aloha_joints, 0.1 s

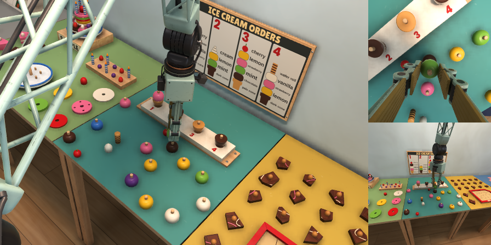R joints -18 53 111 -1 18 64, 712 218 94, -1 -1 -100, -71 -71 2, 42. Torso joints 224. Camera 62 -288 883, 60 43 -67, 64 -76 9
[-0.311, 0.920, 1.931, -0.015, 0.308, 1.111, 0.24, 0.224]

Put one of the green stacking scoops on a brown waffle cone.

[-0.329, 0.934, 1.827, 0.000, 0.382, 1.113, 0.18, 0.224]
